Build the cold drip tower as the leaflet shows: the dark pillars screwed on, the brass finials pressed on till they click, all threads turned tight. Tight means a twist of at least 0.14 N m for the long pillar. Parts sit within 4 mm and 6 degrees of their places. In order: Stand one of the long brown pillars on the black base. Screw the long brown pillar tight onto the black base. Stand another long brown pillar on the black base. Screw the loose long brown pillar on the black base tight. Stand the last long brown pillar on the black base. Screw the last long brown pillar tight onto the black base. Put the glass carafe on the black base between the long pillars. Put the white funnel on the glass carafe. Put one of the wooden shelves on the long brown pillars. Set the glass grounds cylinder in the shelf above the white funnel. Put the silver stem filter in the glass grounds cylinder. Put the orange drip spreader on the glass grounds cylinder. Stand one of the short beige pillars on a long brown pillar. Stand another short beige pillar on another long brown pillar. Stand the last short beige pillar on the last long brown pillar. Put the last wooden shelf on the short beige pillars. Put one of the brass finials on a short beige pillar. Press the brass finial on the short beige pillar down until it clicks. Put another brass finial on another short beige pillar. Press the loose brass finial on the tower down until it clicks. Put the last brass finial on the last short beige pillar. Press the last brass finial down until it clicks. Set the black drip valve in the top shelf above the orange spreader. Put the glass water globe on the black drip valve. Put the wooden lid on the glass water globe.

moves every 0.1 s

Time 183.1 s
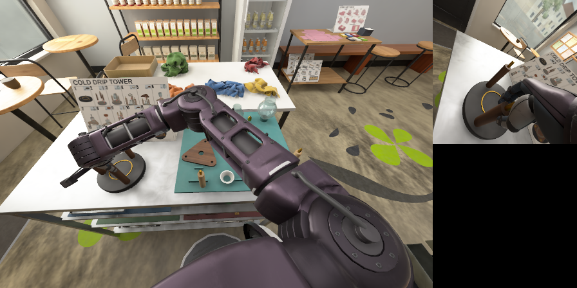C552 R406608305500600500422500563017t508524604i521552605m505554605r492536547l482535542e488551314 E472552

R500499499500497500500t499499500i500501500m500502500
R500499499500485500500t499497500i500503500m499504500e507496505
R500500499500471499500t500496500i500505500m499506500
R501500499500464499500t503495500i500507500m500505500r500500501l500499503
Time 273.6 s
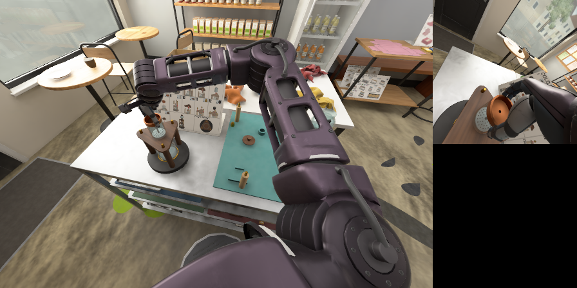C552 R441583340500600500431500573064t513501605i520577606m506578605r492535548l482535543e525532325 E472552

R499494498t500495500r500499506l500499504
R501488499
R506482503l500500501
R512479507500501500500t500505500i500495500m500494500r500500503l501499503e511488498
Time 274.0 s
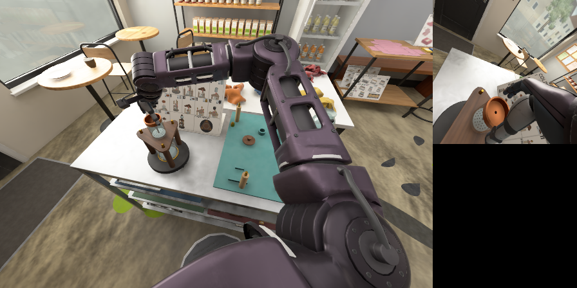C552 R442578340500600500431500573074t513496605i520582606m506583605r492534553l482533547e526531324 E472552

R522483515500502500500t500511500i500489500m500488500e521490498
R533490522500502500500i500489500m500488500
R540494527500502500500t500509500i500490500m500488500
R543494529500503500500t500509500i500496500m500495500
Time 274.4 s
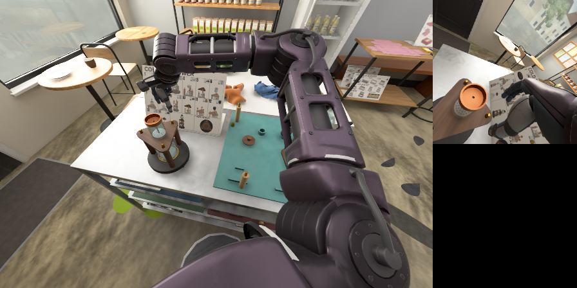C552 R455573350500600500433500575052t513506605i520571606m506571605r492534555l482532550e538529324 E472552

R543495529500503499500t500502500i500496500m500495500
R542495529500503499500t500501500i500497500e531503494
R542495529500503500500t500502500e529502493
R543494530t500503499m500498499
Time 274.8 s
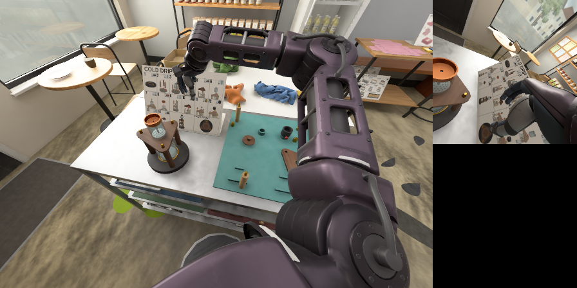C552 R474571363500600500437500578044t513510605i520567606m506566605r492534556l482532550e552531322 E472552

R544495530500502499500m499500500
R543495529500503499500i500497499m500498499
R542495529501503500500i500499499m500501500
R542494529501503500500
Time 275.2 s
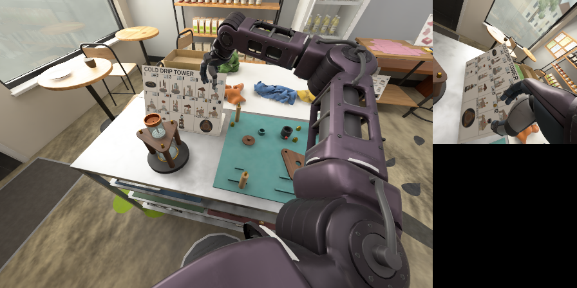C552 R492569377500600500439500580039t513513604i520564605m505565605r492534556l482532550e561534319 E472552

R543494529500503500500i500501500e510502496
R543495529500503500500e506499497
R542497529501503499500
R540501528501503499500
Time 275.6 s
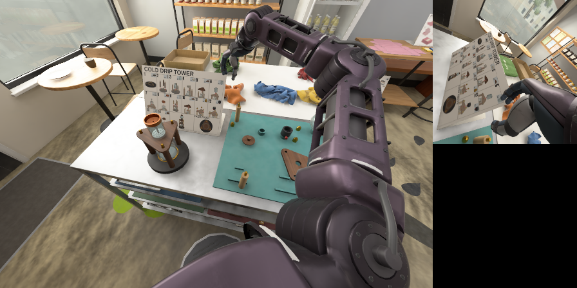C552 R511567390500600500443500582040t513513604i520565605m505566605r492534556l482532550e563535318 E472552

R532511522
R524522516500502500500
R515535510
R508545505
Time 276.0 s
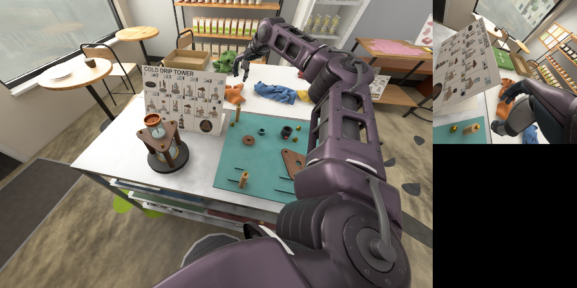C552 R522577399500600500445500584040t513513604i520565605m505566605r492534556l482532550e563540319 E472552

R505548502
R503544501
R502536500
R501526500e499509501
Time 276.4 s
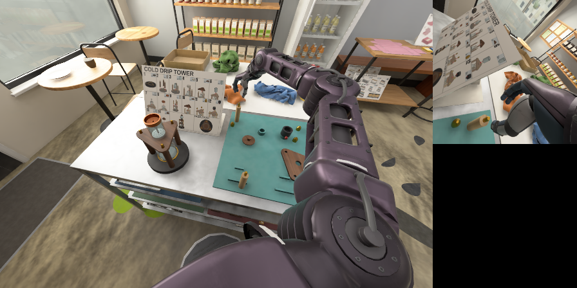C552 R524596400500600500445500584040t513513604i520565605m505566605r492534556l482532550e563548319 E472552

R501517500
R500509499
hold
R500500499
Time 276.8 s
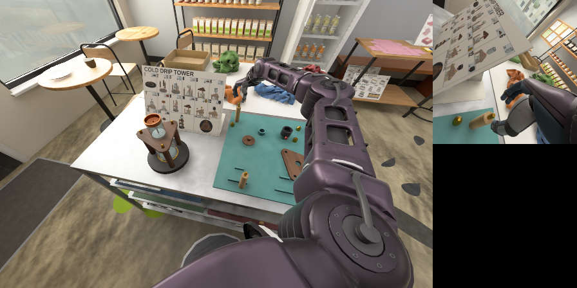C552 R525601400500600500445500584040t513513604i520565605m505566605r492534556l482532550e563550320 E472552

hold
hold
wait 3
R499498498
hold
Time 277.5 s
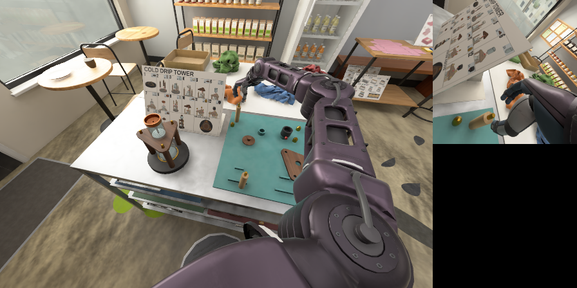C552 R525601400500600500445500584040t513513604i520565605m505566605r492534556l482532550e563550320 E472552

hold
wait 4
R500504498
R500510498
R500518498
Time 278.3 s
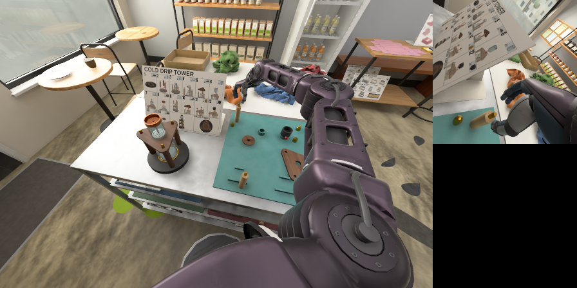C552 R525603400500600500445500584040t513513604i520565605m505566605r492534556l482532550e563551320 E472552

R500525498
R500526498
R500523499t500506500i500494500m500495500
R499517499t500512500i500488500m500489500
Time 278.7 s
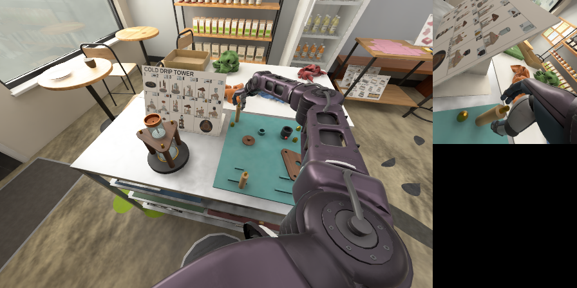C552 R525614400500600500445500584039t513513604i520564605m505565605r492534556l482532550e561557320 E472552

R499511498m500489500
Rt500510500i500490500m500489500
R500500499t500502500i500496500m500495500
Ri500500499m500500499
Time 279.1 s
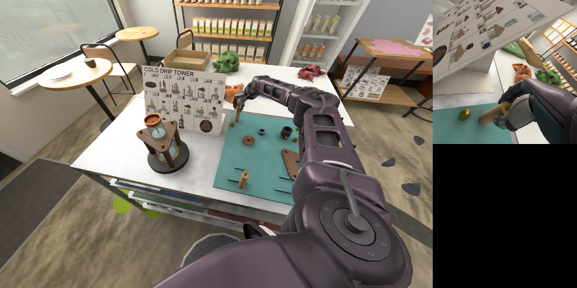C552 R525617400500600500445500584020t513522605i520553606m506555606r492534556l482532550e560558320 E472552

Rt500508497i499499499m500498498r500500498l500501499
Rt501514496i499496499m499496498l500500498
Rt501514496i499494499m499494498r500500497
Ri499492498m499492497l501500498
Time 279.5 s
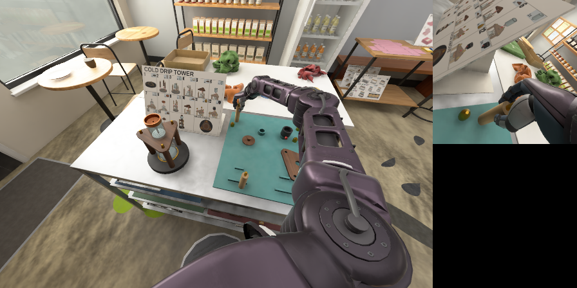C552 R525618400500600500445500584018t513524604i520554605m505556605r492534554l482533548e560558320 E472552

Rt501513497r500500498l501500498
R499498498r500500498
R499493498r500500498l500500498
R499485498
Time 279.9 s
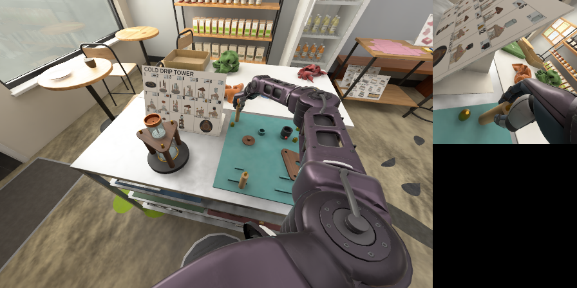C552 R525617400500600500445500584018t513524604i520553605m505555605r492534551l483533546e561558320 E472552

R497473494m500493498r500500498l500500498
R495463489500499499500e513478496
R492457483500498499500t500514496r499500498l500501498
R489455477500497500500
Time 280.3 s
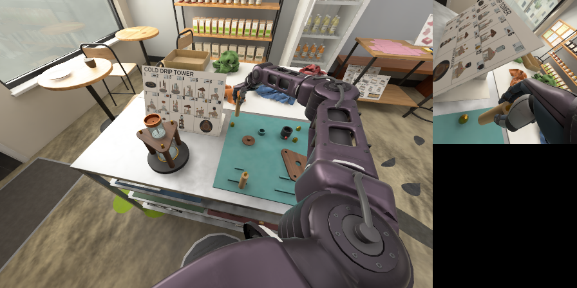C552 R523602396501600500444500583018t513524604i520553605m505555605r492534549l483533544e566550318 E472552

R486463471500496500500
R483472466500495500500r500501499l500501499
R479481460499494501500
R475486456499493501500
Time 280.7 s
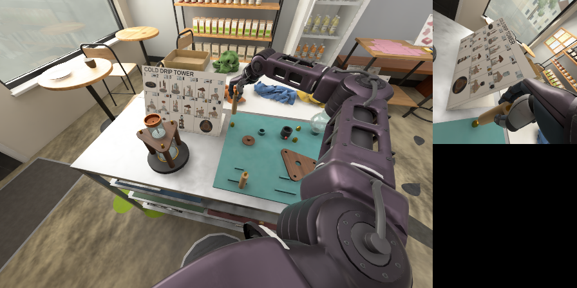C552 R516590382500600501439500579018t513524604i520553605m505555605r492534548l482534543e574545313 E472552

R473488455499493500500
R470488455499492500500e506495495
R468488457499492500500r500501499l500501500e502494498
R466488458499492500500e496492502
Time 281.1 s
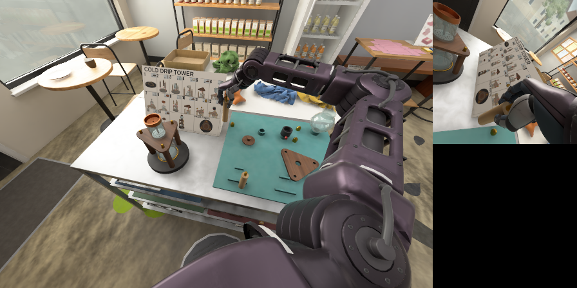C552 R504585363500600501430500572018t513524604i520553605m505555605r492535548l482535543e577543311 E472552

R464488460499493500500
R463488462499493500500
R460488465500492500500
R458488467500492500500
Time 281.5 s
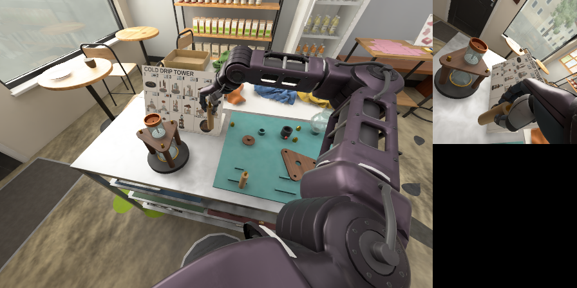C552 R489579347501600501423500564018t513524604i520553605m505555605r492535547l482535543e571539315 E472552

R457488469499493500500
R455488471499493501500e466487514
R454489473500493501500e464483512
R454489475500493500500e461485511
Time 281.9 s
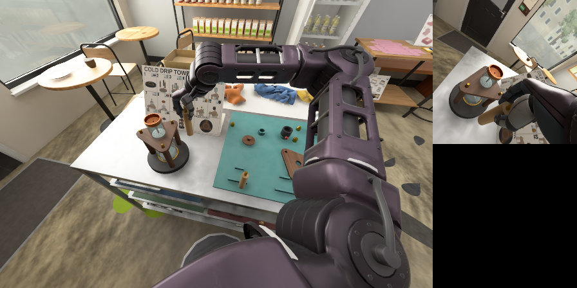C552 R470574335500600500417500555018t513524604i520553605m505555605r492535547l482535543e557533320 E472552

R456489477500493500500
R460490479500494500500
R468492483500495501500
R477495488500496501500
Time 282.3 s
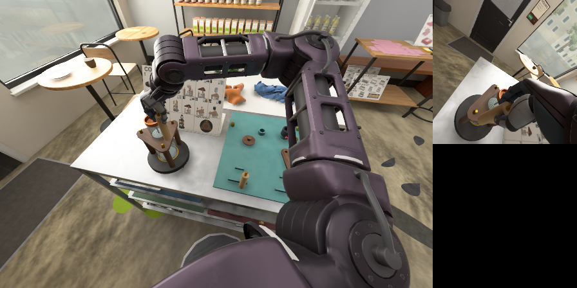C552 R453571326501600500412500547018t513524604i520553605m505555605r492535547l482535543e541529323 E472552

R485497492
R491498495500499500500
R496499497
hold
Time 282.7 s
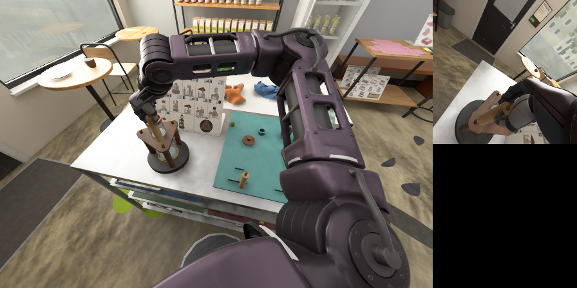C552 R449570324500600500411500545018t513524604i520553605m505555605r492535547l482535543e537529324 E472552

hold
hold
hold
hold
R499500499
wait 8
R500504496502500500500
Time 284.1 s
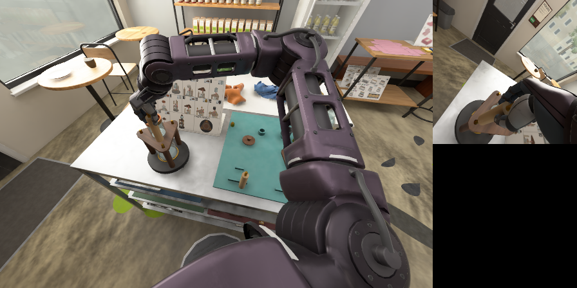C552 R449570324500600500411500545018t512524604i520553605m505555605r492535547l482535543e536529324 E472552

R500508495503500500500
R499511496
R499513497
R500511498e501503501
